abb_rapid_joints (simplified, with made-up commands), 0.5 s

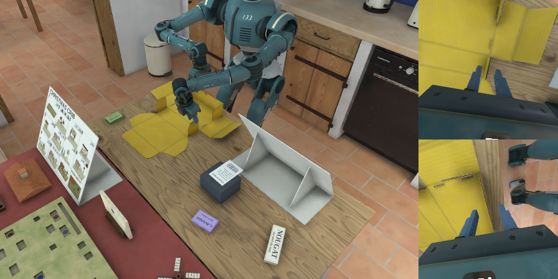R joints 74 20 -86 111 75 -94 -1, 357 -14 887, 0 0 -100, -100 -2 0, 45. L joints 86 17 -97 49 102 -96 33, 553 156 893, -29 -1 -96, -2 100 0, 29. Torso joints 384. Base. Camera 1251 1005 1816, -50 -53 -69, -73 68 0
T_ROB_R: MoveAbsJ [73.8,19.6,-85.6,110.8,75.3,-94.2,-1.0], v10, fine, tool0;
T_ROB_R: g_MoveTo 45.4;
T_ROB_L: MoveAbsJ [86.0,16.8,-96.9,48.9,102.0,-95.5,33.2], v10, fine, tool0;
T_ROB_L: g_MoveTo 28.9;
Set_torso [383.7];
Set_base [0.0,0.0,0.0];

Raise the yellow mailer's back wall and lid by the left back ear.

T_ROB_R: MoveAbsJ [68.7,19.6,-89.9,107.6,68.7,-89.1,-2.6], v150, fine, tool0;
T_ROB_R: g_MoveTo 12.4;
T_ROB_L: MoveAbsJ [82.2,15.0,-97.1,45.1,99.9,-92.5,31.2], v80, fine, tool0;
T_ROB_L: g_MoveTo 18.0;
